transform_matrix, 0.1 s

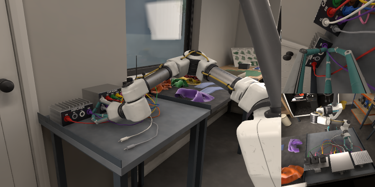R 807 35 29, 95 1 -31, -31 0 -95, 1, tips 0 -10 198, 3 2 199, -5 4 200. Base. Camera 88 522 357, 64 -72 -26, -75 -66 0
matrix: 0.006 -0.311 0.950 0.807 -1.000 -0.002 0.005 0.035 0.000 -0.950 -0.311 0.029; gripper: 0.001; thumb: 0.000 -0.010 0.198; index: 0.003 0.002 0.199; middle: -0.005 0.004 0.200
base: 0.000 0.000 0.000

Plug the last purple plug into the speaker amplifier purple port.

matrix: 0.005 -0.314 0.950 0.816 -1.000 -0.001 0.004 0.034 0.000 -0.950 -0.314 0.029; gripper: 0.010; thumb: 0.000 0.003 0.193; index: -0.015 -0.009 0.189; middle: 0.014 -0.008 0.190
